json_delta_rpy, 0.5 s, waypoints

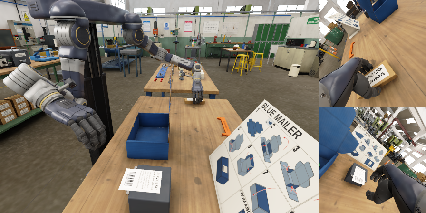R 377 -440 993, 32 0 -95, 94 13 32, 35, tips 15 22 124, 21 72 125, 5 72 125, -13 72 122, -27 74 109. L 449 402 823, -1 -1 -100, -39 92 0, 51, tips 16 -14 124, 21 -80 125, 4 -80 125, -13 -80 121, -28 -82 109. Base. Camera 702 -685 1262, -40 82 -41, 90 44 0

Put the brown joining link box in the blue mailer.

{"right": {"position": {"x": -0.3, "y": -0.5, "z": 0.0}, "rotation": {"roll": 0.1, "pitch": 0.0, "yaw": 0.0}, "thumb": {"thumb_x": 0.1, "thumb_y": 0.0, "thumb_z": 0.0}, "index": {"index_x": 0.0, "index_y": -0.4, "index_z": -1.0}, "middle": {"middle_x": 0.0, "middle_y": 0.9, "middle_z": 0.0}, "ring": {"ring_x": 0.1, "ring_y": 0.7, "ring_z": 0.0}, "little": {"little_x": -0.1, "little_y": -0.2, "little_z": 0.0}}, "left": {"position": {"x": -9.1, "y": -15.6, "z": 40.0}, "rotation": {"roll": 2.7, "pitch": 3.8, "yaw": 6.3}, "grip": 0.38, "thumb": {"thumb_x": 0.8, "thumb_y": -20.2, "thumb_z": -3.7}, "index": {"index_x": -0.2, "index_y": 12.3, "index_z": -1.8}, "middle": {"middle_x": 0.1, "middle_y": 6.2, "middle_z": -1.0}, "ring": {"ring_x": 0.8, "ring_y": 2.7, "ring_z": 0.0}, "little": {"little_x": 0.0, "little_y": 0.6, "little_z": 0.0}}, "base": {"forward": 0.3, "left": 0.1, "turn_left": 0.0}}
